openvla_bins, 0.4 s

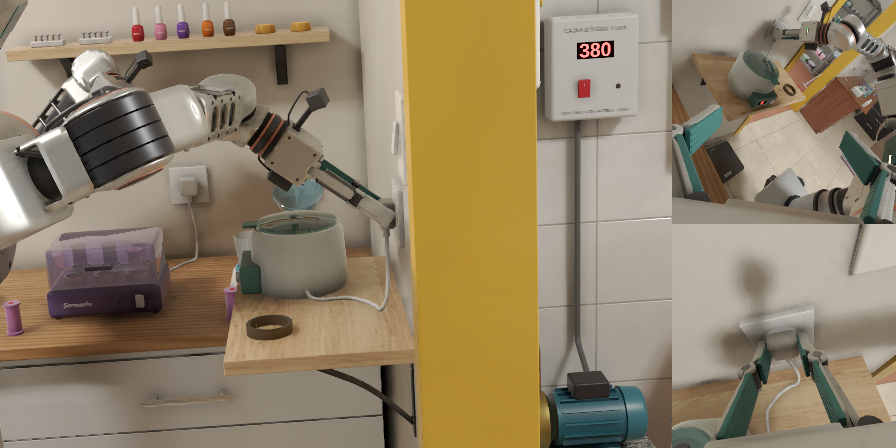R 62 -20 1507, 82 55 17, 3 25 -97, 35. L -320 -156 1850, 54 51 -67, -68 -19 -70, 144. Camera 527, -6 -96 -26

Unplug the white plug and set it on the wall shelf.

115 129 127 128 128 128 44 128 128 128 128 128 128 255
